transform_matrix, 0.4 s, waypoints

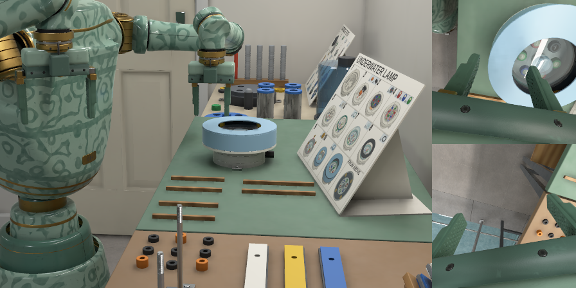R 357 -371 1038, -1 0 -100, 67 75 -1, 110. L 442 128 946, 0 0 -100, 95 32 0, 64. Base. Camera 1089 -1316 1319, -39 88 -28, 91 40 0
right matrix: -0.746 0.666 -0.008 0.357 0.666 0.746 -0.004 -0.371 0.004 -0.008 -1.000 1.038; gripper: 0.110
left matrix: -0.322 0.947 0.002 0.442 0.947 0.322 0.002 0.128 0.001 0.003 -1.000 0.946; gripper: 0.064
base: 0.000 0.000 0.000

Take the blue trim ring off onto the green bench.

right matrix: -0.746 0.666 -0.009 0.358 0.666 0.746 -0.003 -0.371 0.004 -0.008 -1.000 1.037
left matrix: -0.322 0.947 0.002 0.441 0.947 0.322 0.002 0.123 0.001 0.003 -1.000 0.908
